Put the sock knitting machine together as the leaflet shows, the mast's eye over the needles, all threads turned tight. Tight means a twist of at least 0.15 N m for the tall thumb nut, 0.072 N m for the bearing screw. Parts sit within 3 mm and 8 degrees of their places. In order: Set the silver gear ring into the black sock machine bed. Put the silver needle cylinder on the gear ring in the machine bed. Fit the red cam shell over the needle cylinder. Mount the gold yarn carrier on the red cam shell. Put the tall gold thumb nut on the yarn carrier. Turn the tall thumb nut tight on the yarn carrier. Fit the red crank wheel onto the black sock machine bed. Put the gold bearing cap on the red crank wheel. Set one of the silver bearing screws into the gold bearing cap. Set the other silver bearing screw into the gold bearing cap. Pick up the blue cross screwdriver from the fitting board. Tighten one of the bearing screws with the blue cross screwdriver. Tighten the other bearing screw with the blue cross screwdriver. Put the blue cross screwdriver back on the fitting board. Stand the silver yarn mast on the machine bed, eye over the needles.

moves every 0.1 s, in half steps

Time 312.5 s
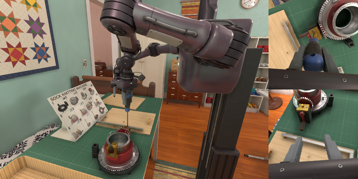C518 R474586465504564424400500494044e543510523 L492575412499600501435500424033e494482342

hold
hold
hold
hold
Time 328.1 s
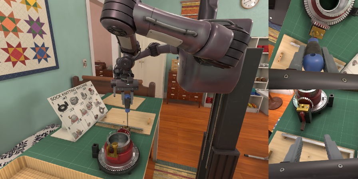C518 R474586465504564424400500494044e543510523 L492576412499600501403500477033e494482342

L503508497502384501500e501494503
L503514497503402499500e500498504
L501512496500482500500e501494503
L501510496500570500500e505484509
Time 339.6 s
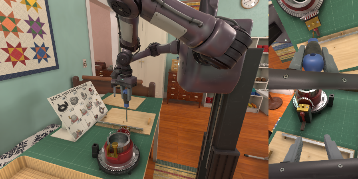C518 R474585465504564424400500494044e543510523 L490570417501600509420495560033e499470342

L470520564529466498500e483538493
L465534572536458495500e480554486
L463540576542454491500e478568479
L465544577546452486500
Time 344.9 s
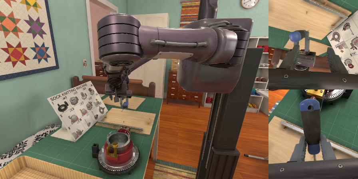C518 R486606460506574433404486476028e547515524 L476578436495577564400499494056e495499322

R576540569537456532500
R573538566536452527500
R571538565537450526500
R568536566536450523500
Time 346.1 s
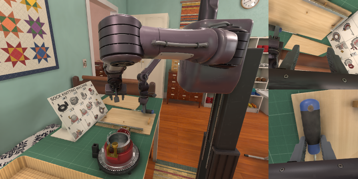C518 R523633497505600498470500405028e561512530 L476578436495577564400499494056e495500322

R501520496e487508495
hold
R503502499
hold
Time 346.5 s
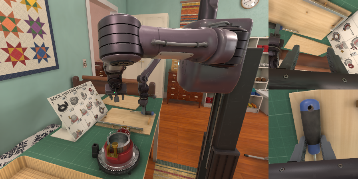C518 R523636497505600499470500404028e560513529 L476578436495577564400499494056e495499322

hold
R503500499500498500516
hold
hold
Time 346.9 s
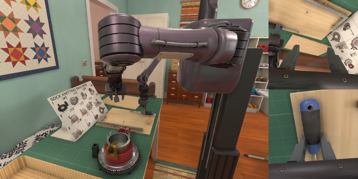C518 R523636498506600499471500404028e560513530 L476578436495577564400499494056e495500322

hold
hold
hold
R501492498
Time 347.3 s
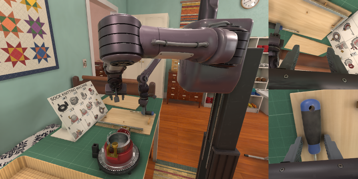C518 R523636497505600499471500404044e560513530 L476578436495577564400499494056e495499322

R499472497
R494452498501500503500
R489436500502498505500
R470428499504496510500
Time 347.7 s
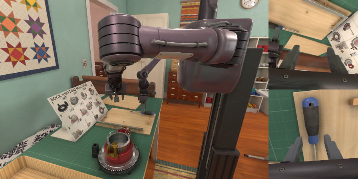C518 R521626498503600499472500404044e566509531 L476578436495577564400499494056e495499322

R442424499508494518500
R419424498511492522500
R406426499512490524500
R402428498511490526500
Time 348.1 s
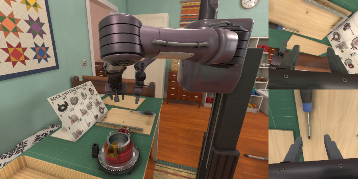C518 R505609498487599506477503403044e567506532 L476578436495577564400499494056e495500322

R401428499511490526500
R408430498512492524500e465480495
R421434499512494520500
R439444497507494514500
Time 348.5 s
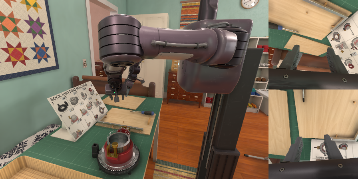C518 R486595498471595512482507402044e561503531 L476578436495577564400499494056e495500322

R460462497505496509500
R479478498502498505500
hold
R501500498
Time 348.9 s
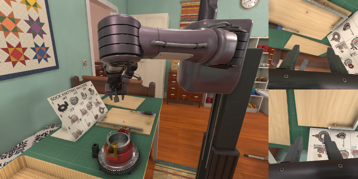C518 R478587498465593514484509402044e560502530 L476578436495577564400499494056e495500322

hold
hold
B500497497
B499487487
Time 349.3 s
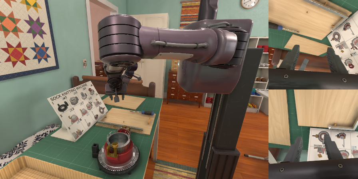C518 R478587498465593514484509402044e560502531 L476578436496577564400499494056e495500323

B498474474
B497463464
B497458459
B497459460
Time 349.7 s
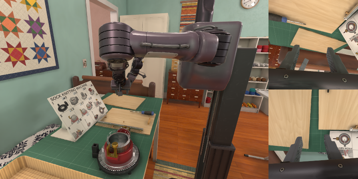C518 R492588523467593518474509404044e577502547 L483578462502577564400499504056e491500347

B497467467
R500496485502500501500 B498479478
R496492477
hold
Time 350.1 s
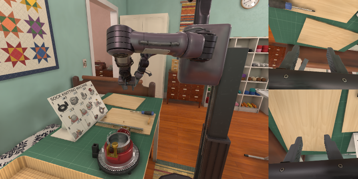C518 R504588541468593520467508406044e588502558 L491578481506577563401499511056e489500363

hold
hold
hold
hold
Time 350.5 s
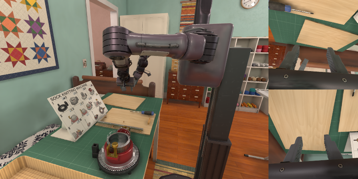C518 R502587538468593520467510406044e588502557 L489578478507576564401499511056e489500363

hold
hold
hold
hold
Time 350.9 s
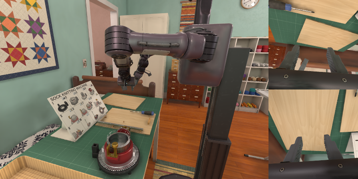C518 R503588540468593520467509406044e588502557 L490578479506577564401499511056e489500363

L498514488497508507478
R504502501 L496530483492518514500
L491542475489528523500
L484550464484538530500
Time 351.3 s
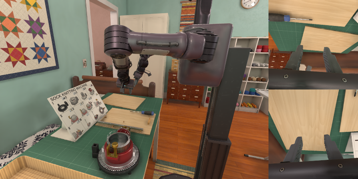C518 R503588540468593520467509406044e588502557 L488584475506581559403490524034e489499365

L482552458480548533500
L483552457480552533500e500470539
L485550457479554532500
L484548459477556530500
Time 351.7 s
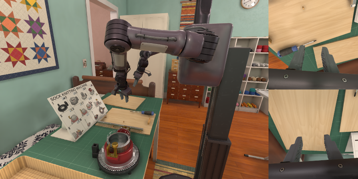C518 R502587539468593520467509406044e588501557 L484595467505590543425474561034e489494372

L486546460476558527500
L485544462477560525500e503496542
L486546460479560522500e501512535
L484548459478560517500e501518535
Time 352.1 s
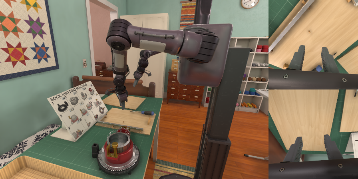C518 R503588540468593520467509406044e588502557 L480605458503597525466478591034e489493381

L483550461477562515500e501524535
L488554461476562512500e501538535
L489556468478556511500e502544533
L491556475482548508500e504548534
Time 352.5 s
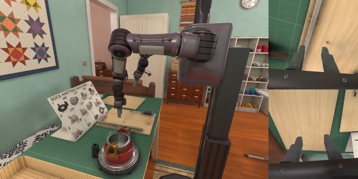C518 R502587540468593520467509406044e588501557 L477615451502600509507491599034e490501388

L496550483488532504500e505546526
L500536494493516502500e507528520
L502520494497506501500e503512514
L501508496500502500500
